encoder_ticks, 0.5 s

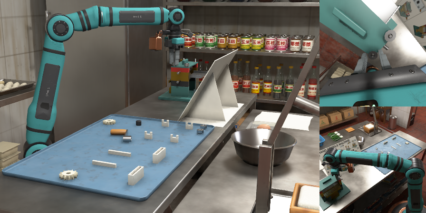R joints -45 8 82 0 90 166, 543 476 190, 0 0 -100, 85 -53 0, 34. Base. Camera 1421 -1436 495, -43 87 -25, 89 45 0
1540,2137,2984,2050,3069,3940,34,0,0,2048

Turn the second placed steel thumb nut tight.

1540,2137,2984,2051,3069,3217,34,0,0,2048
